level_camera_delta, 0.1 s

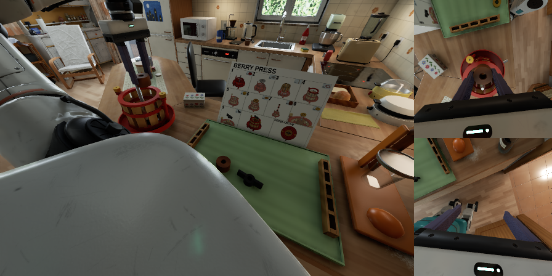R 369 124 -181, 0 100 0, 53 0 -85, 128. L -238 205 529, 0 100 -1, -51 -1 -86, 52. Base. Head 58 44. Camera 471, 0 69 72, 100 0 0

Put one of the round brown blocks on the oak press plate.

R500500500 L465492529501500501491 B500500500 E499500
